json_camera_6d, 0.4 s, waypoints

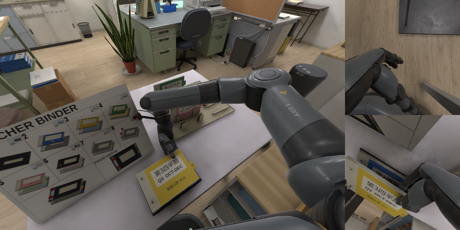R -1 156 519, 41 75 -52, -6 59 81, 3, tips 17 36 123, 24 56 125, 6 56 124, -13 54 121. L -303 822 524, 1 -4 100, 46 -89 -4, 96, tips 17 13 122, 29 -106 123, 6 -107 125, -18 -107 121. Base. Head -8 48. Camera 1263, 0 -67 -74
{"right": {"position": [-0.001, 0.156, 0.519], "rotation": [-0.909, 0.302, -0.286, -0.059, 0.588, 0.807], "gripper": 0.003, "thumb": [0.017, 0.036, 0.123], "index": [0.024, 0.056, 0.125], "middle": [0.006, 0.056, 0.124], "ring": [-0.013, 0.054, 0.121]}, "left": {"position": [-0.303, 0.822, 0.524], "rotation": [-0.888, -0.459, -0.006, 0.459, -0.888, -0.038], "gripper": 0.096, "thumb": [0.017, 0.013, 0.122], "index": [0.029, -0.106, 0.123], "middle": [0.006, -0.107, 0.125], "ring": [-0.018, -0.107, 0.121]}, "base": [0.000, 0.000, 0.000], "head": [-0.140, 0.837]}

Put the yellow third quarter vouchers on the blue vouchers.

{"right": {"position": [-0.002, 0.158, 0.521], "rotation": [-0.909, 0.300, -0.288, -0.063, 0.583, 0.810], "gripper": 0.000, "thumb": [0.021, 0.064, 0.111], "index": [0.023, 0.039, 0.118], "middle": [0.006, 0.052, 0.122], "ring": [-0.013, 0.052, 0.119]}, "left": {"position": [-0.303, 0.822, 0.525], "rotation": [-0.888, -0.459, -0.006, 0.459, -0.888, -0.038], "gripper": 0.096, "thumb": [0.017, 0.013, 0.122], "index": [0.029, -0.106, 0.124], "middle": [0.006, -0.107, 0.125], "ring": [-0.018, -0.107, 0.121]}, "base": [0.000, 0.000, 0.000], "head": [-0.138, 0.837]}
